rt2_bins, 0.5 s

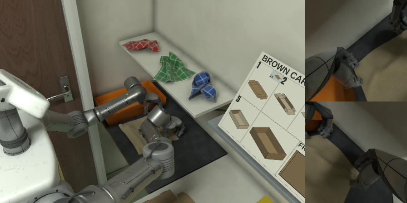R 702 228 30, -1 0 -100, 98 20 -1, 41, tips 14 22 134, 25 79 135, 6 79 135, -11 80 132. L 713 432 18, -4 0 -100, -100 7 4, 41, tips 14 -22 134, 25 -80 136, 7 -79 135, -11 -80 131. Base. Camera 96 -624 1108, 39 67 -64, 86 -51 -1

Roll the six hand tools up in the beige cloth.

0 130 130 125 127 134 128 154 128 128 128 128 128 128 128 128 128 128 128 128 128 128 128 128 128 128 154 128 128 128 128 129 127 128 128 128 128 128 128 128 128 128
